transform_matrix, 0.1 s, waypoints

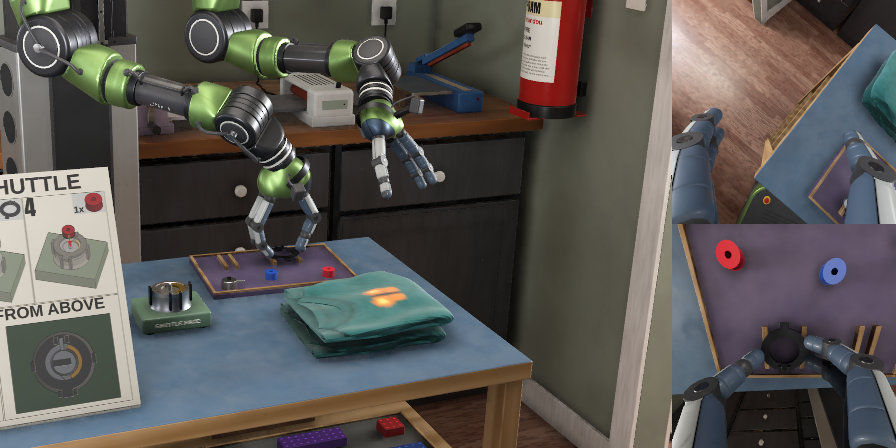R 482 112 893, 0 0 -100, -21 -98 0, 44, tips 0 -31 146, 12 30 147, -12 30 147. L 545 321 984, 53 11 -84, 36 -93 10, 126, tips 0 75 145, 12 -74 147, -12 -74 147. Base. Camera 1860 -840 1497, -75 58 -32, 60 80 3
right matrix: 0.978 -0.209 0.002 0.482 -0.209 -0.978 0.005 0.112 0.001 -0.005 -1.000 0.893; gripper: 0.044; thumb: 0.000 -0.031 0.146; index: 0.012 0.030 0.147; middle: -0.012 0.030 0.147
left matrix: 0.769 0.362 0.527 0.545 0.359 -0.927 0.113 0.321 0.529 0.102 -0.842 0.984; gripper: 0.126; thumb: 0.000 0.075 0.145; index: 0.012 -0.074 0.147; middle: -0.012 -0.074 0.147
base: 0.000 0.000 0.000

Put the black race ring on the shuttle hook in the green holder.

right matrix: 0.975 -0.221 0.001 0.482 -0.221 -0.975 0.004 0.112 0.000 -0.004 -1.000 0.892; gripper: 0.041; thumb: 0.000 -0.030 0.146; middle: -0.012 0.027 0.147
left matrix: 0.769 0.362 0.527 0.545 0.359 -0.927 0.113 0.321 0.529 0.102 -0.842 0.983
base: 0.000 -0.001 0.000
